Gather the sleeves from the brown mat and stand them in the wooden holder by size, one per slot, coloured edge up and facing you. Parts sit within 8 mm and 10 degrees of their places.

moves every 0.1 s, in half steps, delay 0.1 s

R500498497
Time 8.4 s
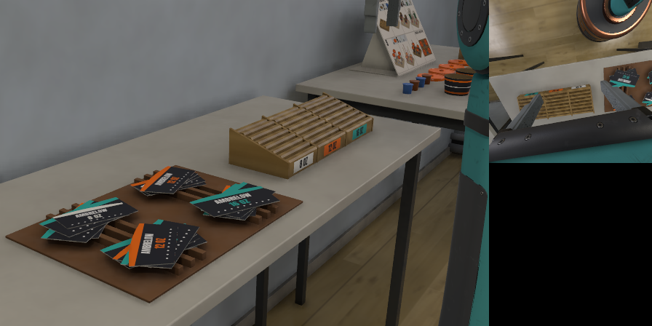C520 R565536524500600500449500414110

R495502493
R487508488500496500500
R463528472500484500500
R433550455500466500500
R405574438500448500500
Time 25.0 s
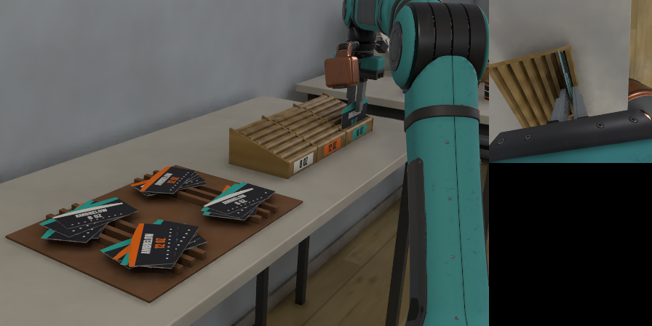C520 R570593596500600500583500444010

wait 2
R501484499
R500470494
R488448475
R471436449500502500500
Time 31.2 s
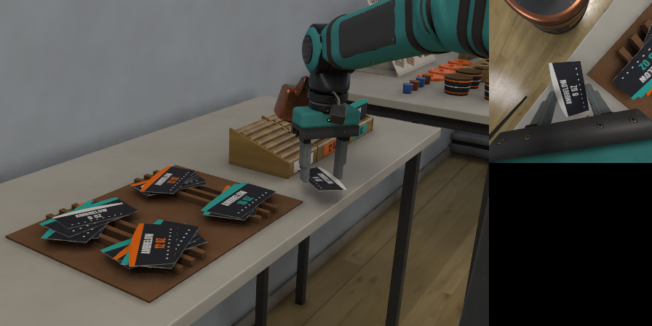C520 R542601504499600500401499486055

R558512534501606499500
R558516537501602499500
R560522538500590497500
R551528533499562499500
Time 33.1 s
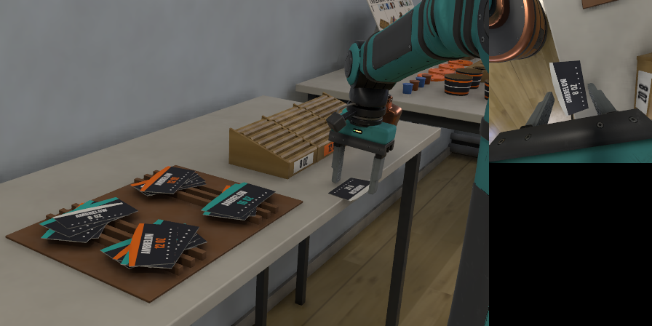C520 R557609514493600505418491556065

R508490491532500545500
R511494491532502545500
R512496490532502545495
R512498490532502545500
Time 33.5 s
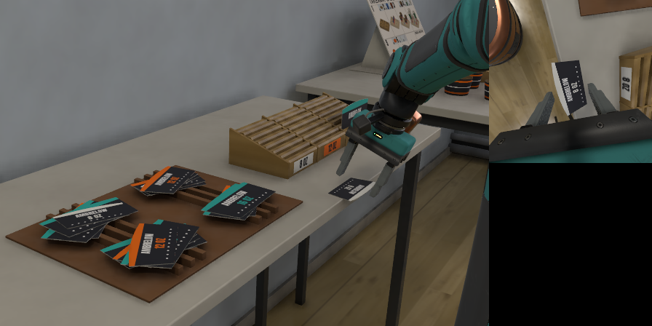C520 R558607513468592521423462552065

R512498490532500545495
R511498491532500545500
R511498491532500545494
R508500494532500545500
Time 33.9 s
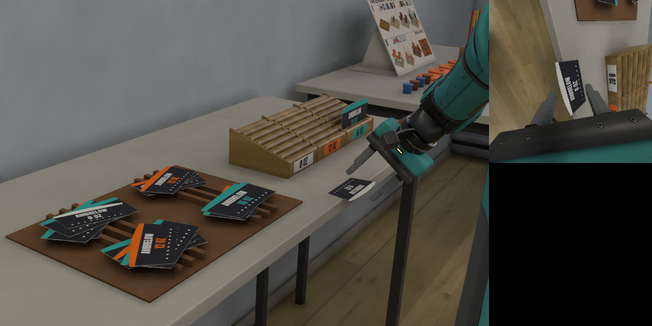C520 R560607511446576536437435543055

R507502495532500545494
R503504497532500545500
R501504499532502545492
R496502502532502545500
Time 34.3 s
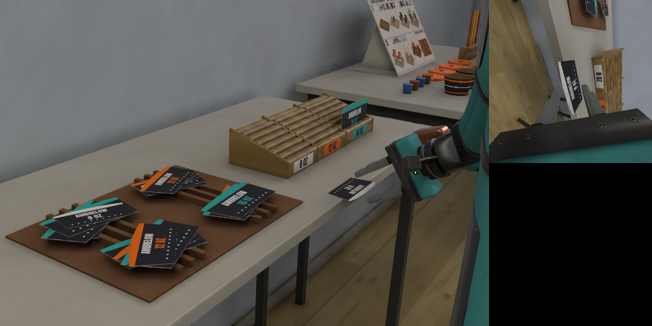C520 R561608511429552548457414529043

R492500506530500544495
R490498507526500540500
R490498507520500532500
R493496505512500519500
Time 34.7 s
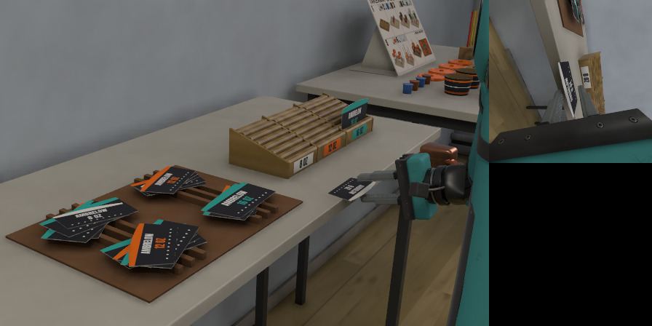C520 R560608512420524555480403513030

R496496502507500510470
R499496499
hold
hold
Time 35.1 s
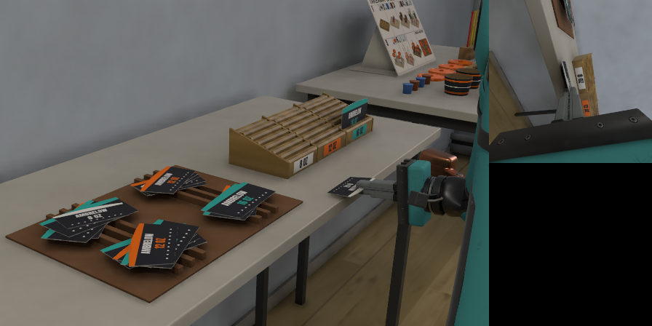C520 R559608512418514556488401508000

hold
hold
R500484497
R499470499501500496500
R493450505507496474500
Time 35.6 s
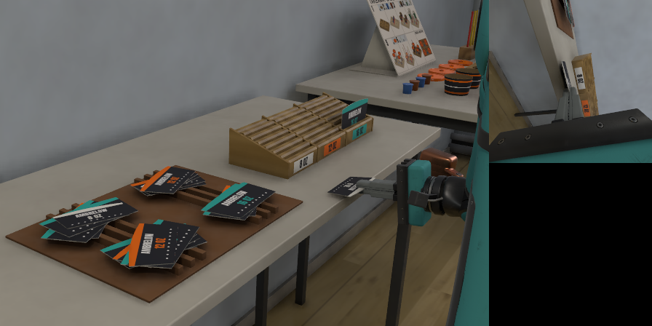C520 R559607512418514556489401508000

R486436512516490447500
R481436518528480425500
R480444519537472412500
R480458522541464410500
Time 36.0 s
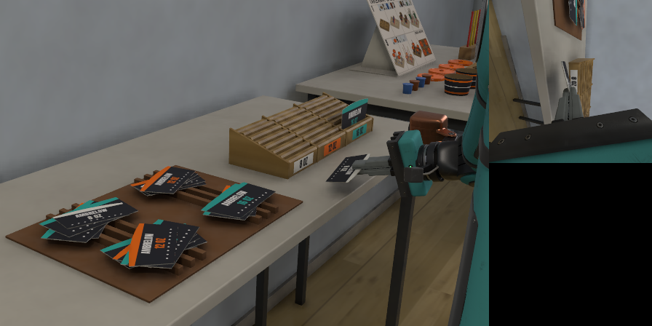C520 R556598515421532552460408496000

R480462522544458410500
R478466524543450415500
R476468527540444418500
R473470527536438419500
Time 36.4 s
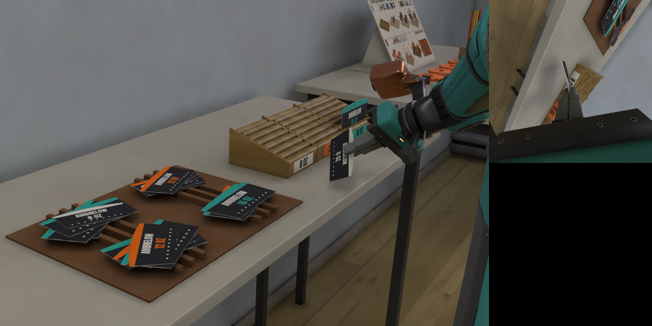C520 R552592519433558545426444462000

R471472528532434421500
R470474530528428425500
R469478531524424430500
R469480531518420433500
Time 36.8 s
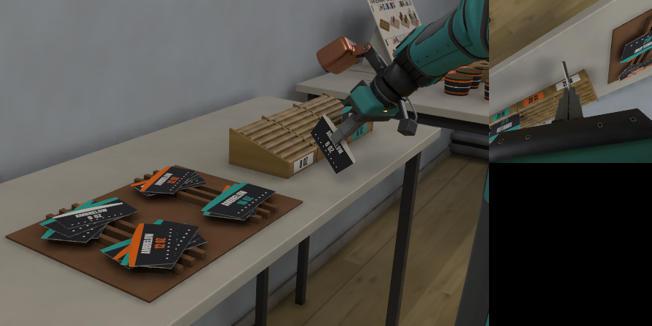C520 R548588524449579534433488427000

R469482531514416434500
R467484533509412437500
R466486531506410440500
R466488531499408445500
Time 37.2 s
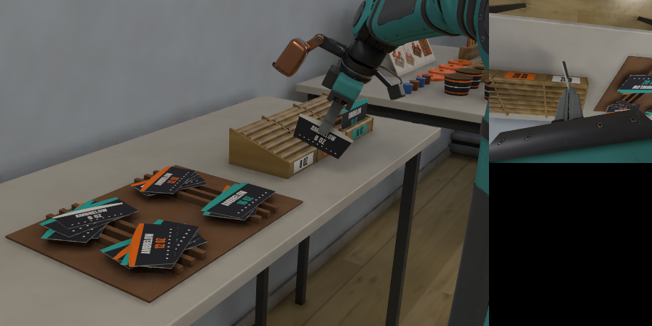C520 R542586529469593521477514404000

R466490528495406449500
R469494528490402455500
R471498525490400461500
R474500525492398471500
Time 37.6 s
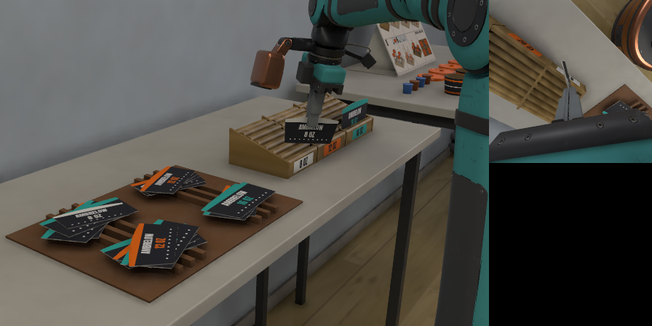C520 R536585535490599507535510407000

R477502522493402480500
R481506518495422490500
R486512512497448494500
R492510506499474499500
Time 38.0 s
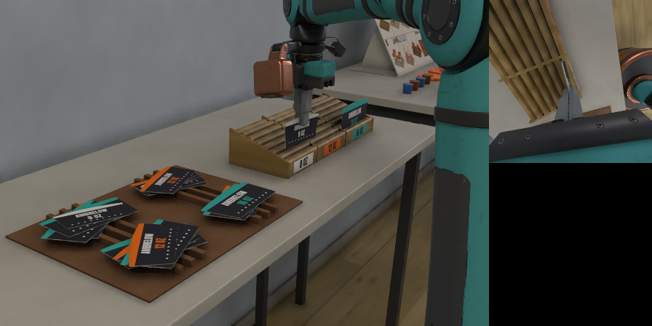C520 R533586539500600500578501437000

hold
hold
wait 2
R500504497
R500510497
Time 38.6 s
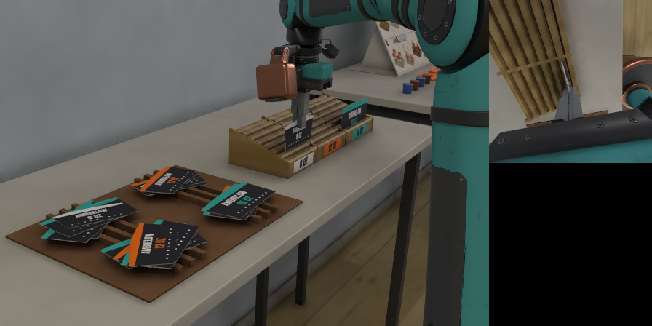C520 R532587539500600500582500443000

R500520497
R501528499
R501536499
R501538499
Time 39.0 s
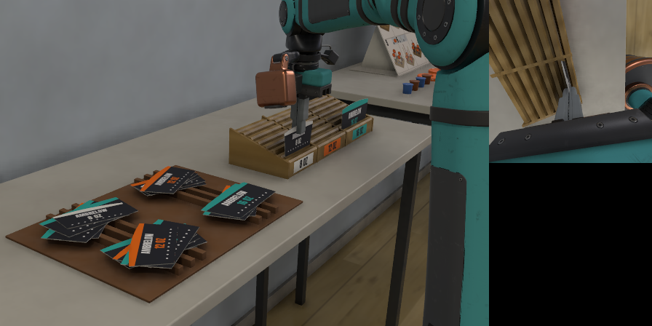C520 R532592540500600500582500443000

R500530497
R500518497
R500508497
R500502497500500500510
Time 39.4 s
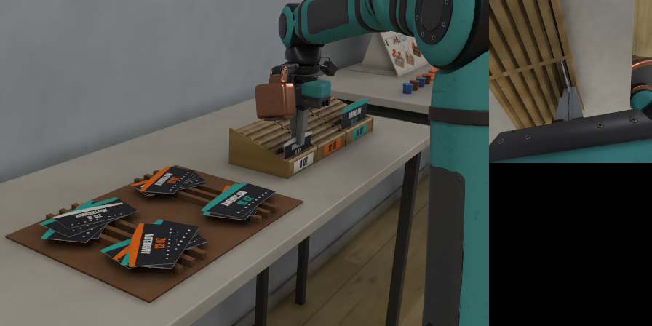C520 R532596540500600500582500443000

hold
hold
hold
R501486499
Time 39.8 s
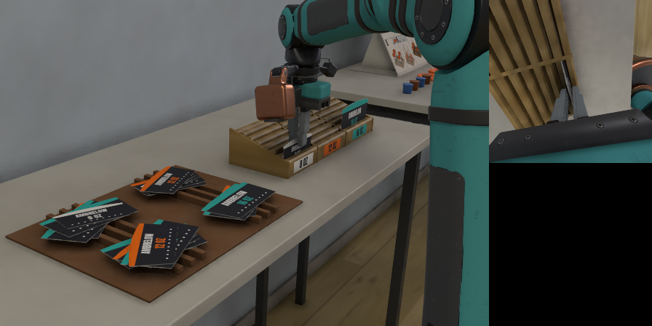C520 R532597540500600500582500443010

R500472494
R487452472501498501500
R472442445501496501500
R451456406500494500500
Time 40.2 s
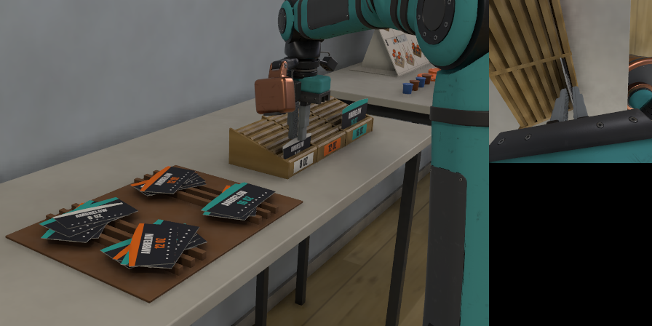C520 R530591536500600500583500444010

R435480378500492500505
R423508359500492500500
R420522353500492500535
R422534355500492500500
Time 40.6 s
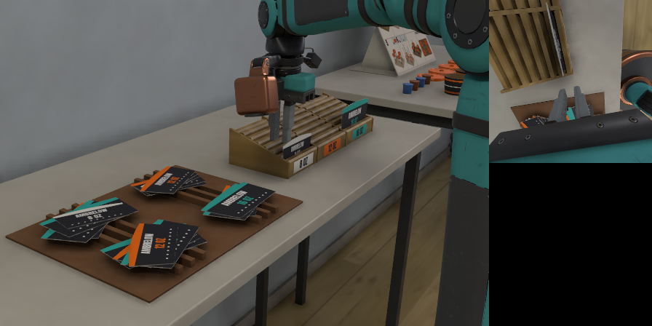C520 R518590515500600500585500448036

R426542362499490501540
R438548381499492501527
R452548407499494501509
R471542443
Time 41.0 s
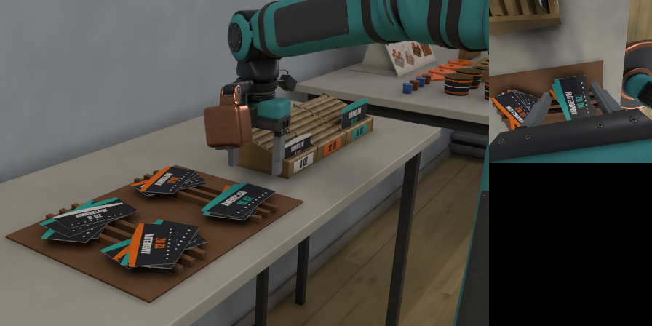C520 R508597497500600501587500451080

R486532471
R497520489
hold
hold
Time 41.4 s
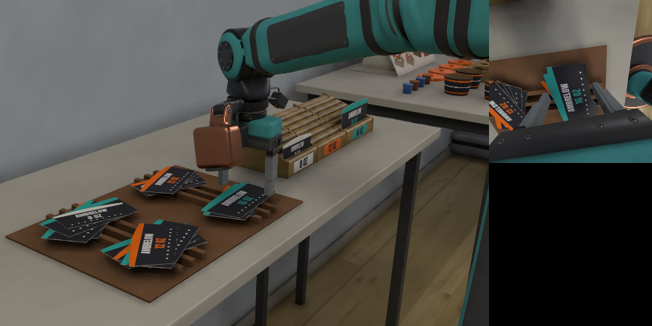C520 R505602492500600500588500452080

hold
R501506499
R501516499
R501518499
R500514497
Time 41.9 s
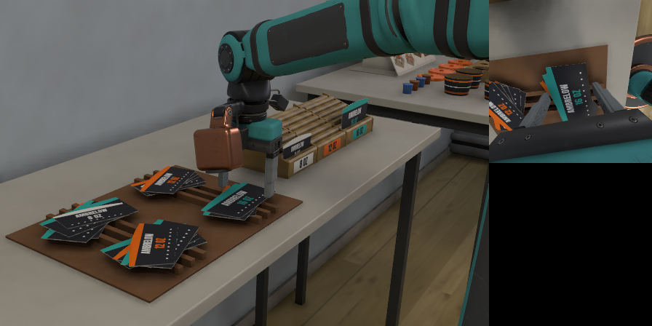C520 R505603492500600500588500452080

hold
hold
hold
R501498499500500500492
hold
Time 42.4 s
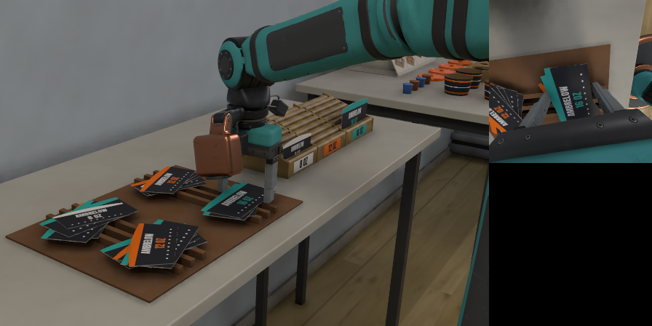C520 R505605491500600500588500452080

hold
R501498499500500500492
hold
hold
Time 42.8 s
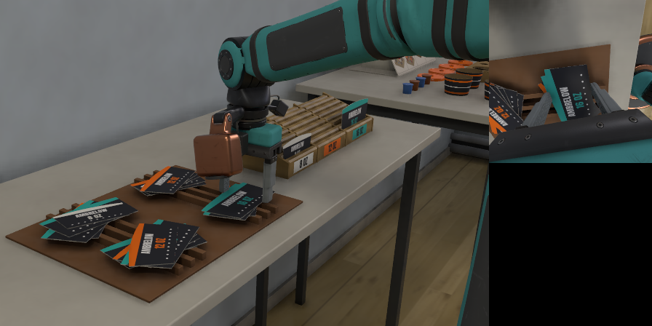C520 R505605491500600500588500452074

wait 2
R501490499
R503480500500502500500
R516460501500512500500
R528446502500528500500
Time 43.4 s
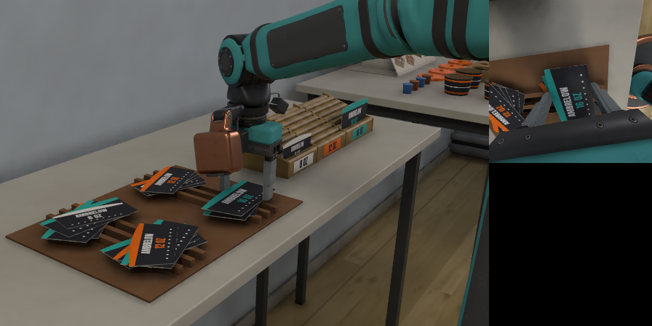C520 R505604492500600500587500451074

R543444504500556500500
R547454505500580500500
R550466508500598500500
R550474508501604499500
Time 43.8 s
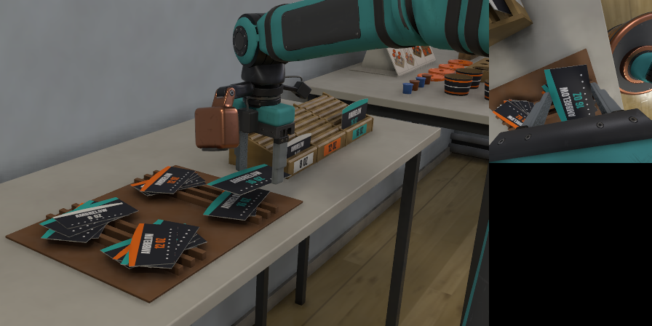C520 R512596493500600499567500426074

R551476512501606499500
R553478513501606499500
R556480516500606500500
R559482516500606500500
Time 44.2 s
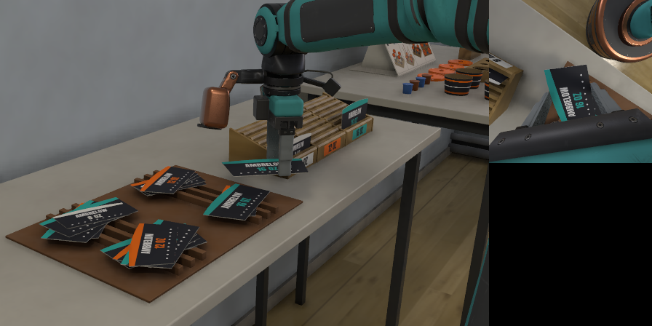C520 R520592495500600500511500401074

R560486520501606499500
R560488523501606499500
R561490526501606499500
R561492526501606499500
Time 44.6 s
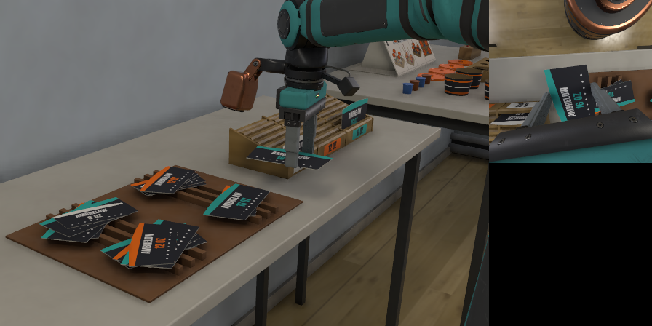C520 R530590499500600499451499413074

R559496527501606499500
R558500526501606499500
R555504529501606499500
R554506527501606499500
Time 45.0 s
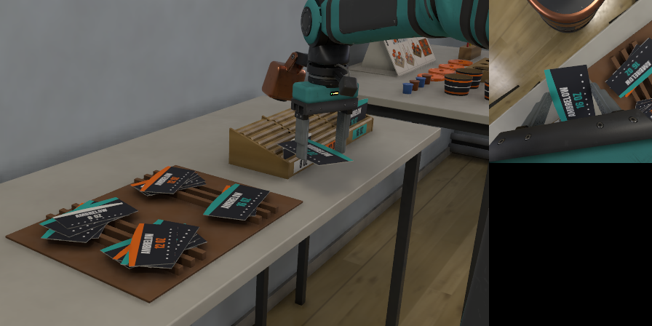C520 R540590503500600500410500457074

R549510529500606500500
R548514528500606500500
R548524530501606499500
R551538533501600499500
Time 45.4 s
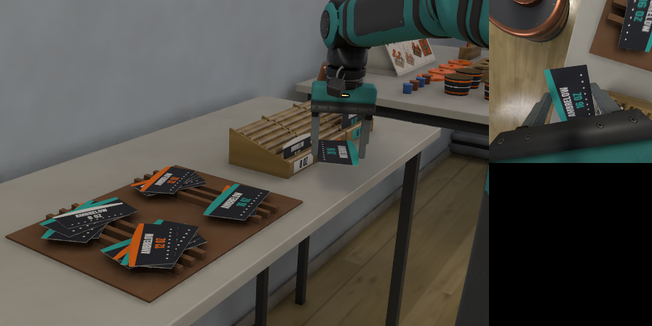C520 R548592508499600500402499518074

R545560531501574499500
R536576525500544500500
R523576513
R512562505
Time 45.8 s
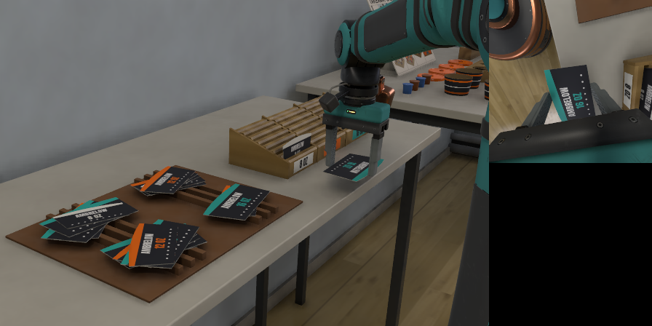C520 R555602514499600500417500556074

R506542500
R501524499
hold
R500502497500500500511
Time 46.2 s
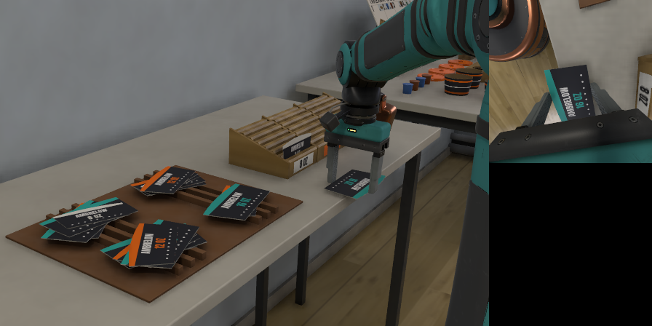C520 R556609514500600500417500556074

hold
hold
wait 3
R503492500506500505500
R506486503511500515500
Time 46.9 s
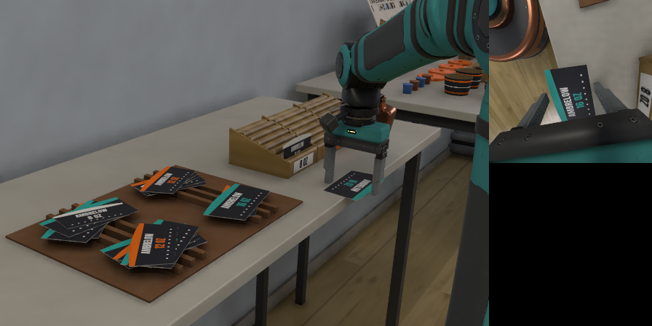C520 R556610514499600500417500557085

R512482508521498527500
R518480513526498537500
R525482515530498544500
R528486514532498545497
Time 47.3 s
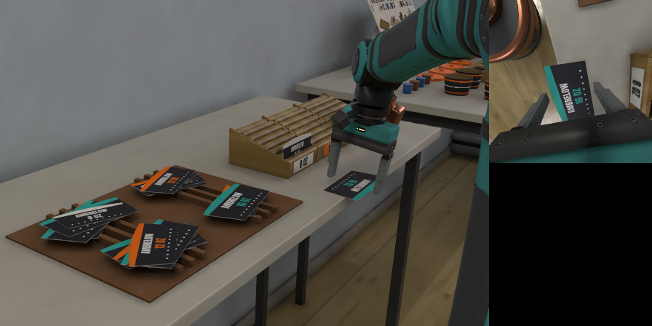C520 R557608516487599509418484555085

R527492506532498545500
R524494498532500545500
R521496489532500545494
R518496486532502545485
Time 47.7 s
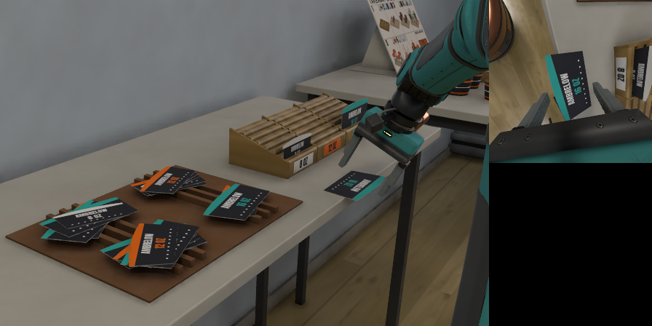C520 R562606517462589525425455549082

R516500488530500544500
R515504489529500545491
R512506490530500547500
R511506491530500547490
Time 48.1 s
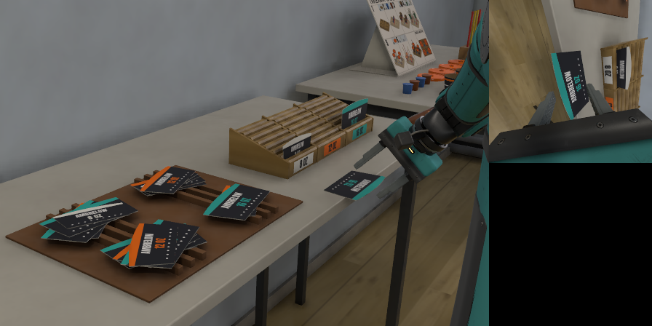C520 R564607516441571539441429539058

R505506494530502547500
R501504499530502547489
R494502503530502547500
R489498509530500544493
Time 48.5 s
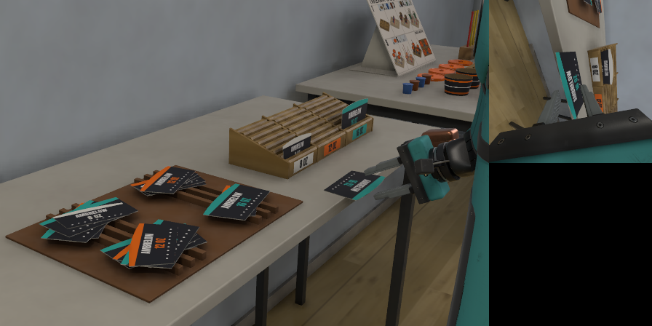C520 R565608515425545549463411525037

R485496511527500538500
R482494511521500530500
R486494506512500519500
R492496500506500511470
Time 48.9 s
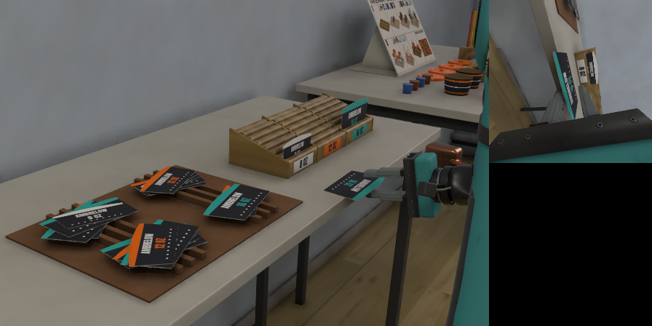C520 R563608517418519554484402510030

hold
hold
hold
hold
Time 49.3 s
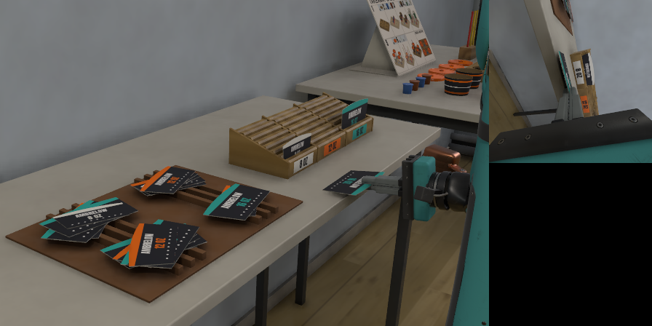C520 R562608517417514555489401508000

hold
R500484500
R500470503501498496500
R504446520506496479500
R507430539514492456500
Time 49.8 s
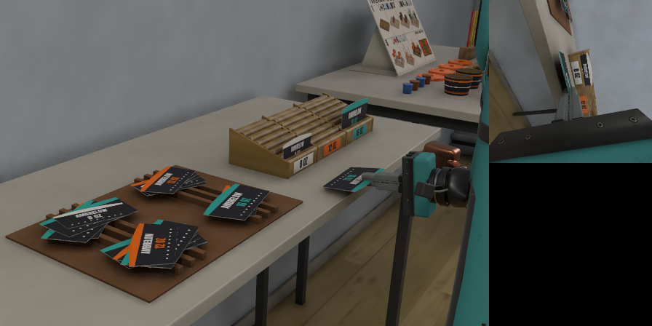C520 R562605518417515554487401507000

R509422555525484434500
R508428562535478421500
R508438565540468415500
R509444568543462415500
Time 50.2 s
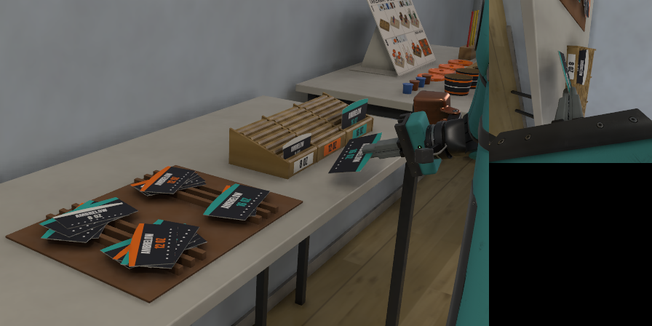C520 R563594527422537550453412491000

R507446572543456417500
R507448575540450420500
R506450579538444423500
R506452582534440425500
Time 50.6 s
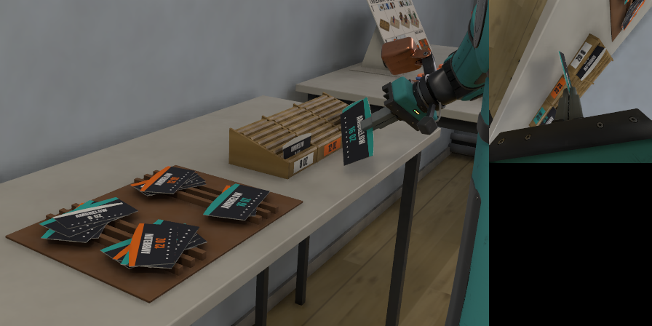C520 R564585539433561543425449457000

R505456586531436428500
R504458588527432432500
R504460588523428434500
R504462588518426436500
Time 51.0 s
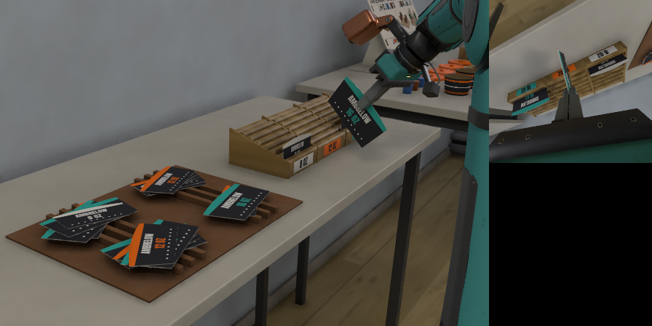C520 R565579554449580533436490424000

R501466588514422440500
R501468588509420443500
R502472586503418446500
R501474585501416449500
